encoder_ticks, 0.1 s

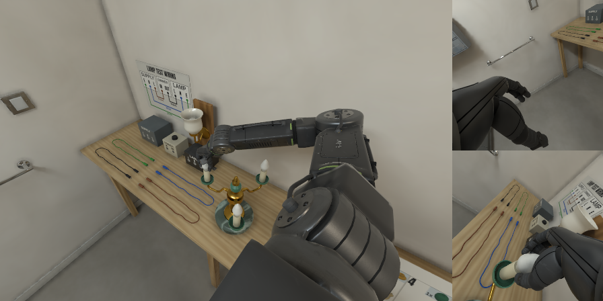R joints 29 83 -49 107 50 -45 50, 478 -429 1062, -1 1 -100, 98 -19 -2, 30, tips 11 18 104, 20 61 106, 5 60 106, -8 34 48, -18 34 44. L joints 3 96 -32 131 45 -31 71, 403 301 1098, 0 -28 -96, -100 -1 0, 65, tips 13 -1 104, 20 -78 106, 5 -78 105, -8 -34 55, -18 -33 50. Torso joints 918. Base. Head -53 41. Camera 104 -67 1596, 45 -60 -66, -79 -61 0
2377,2987,1487,3267,2612,1534,2613,30,11,18,104,20,61,106,5,60,106,-8,34,48,-18,34,44,2081,3140,1688,3544,2556,1696,2852,65,13,-1,104,20,-78,106,5,-78,105,-8,-34,55,-18,-33,50,918,0,0,2048,1449,2518

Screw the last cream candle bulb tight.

2393,2995,1481,3155,3050,1651,1938,40,12,13,104,20,65,105,5,66,105,-8,34,51,-18,34,47,2081,3139,1690,3543,2557,1695,2849,65,13,-1,105,20,-77,105,5,-78,105,-9,-34,55,-17,-33,50,918,0,0,2048,1450,2518
